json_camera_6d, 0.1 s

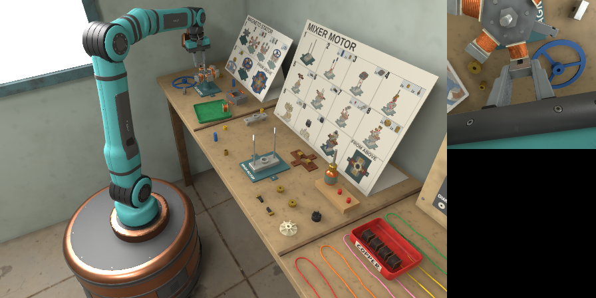R -117 -424 1634, 7 78 62, -91 31 -29, 28. Camera 802, -7 -78 -63
{"arm": {"position": [-0.117, -0.424, 1.634], "rotation": [0.418, 0.545, -0.727, -0.906, 0.308, -0.290], "gripper": 0.028}}

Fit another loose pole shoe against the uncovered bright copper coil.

{"arm": {"position": [-0.115, -0.418, 1.639], "rotation": [0.418, 0.546, -0.726, -0.906, 0.309, -0.289], "gripper": 0.000}}
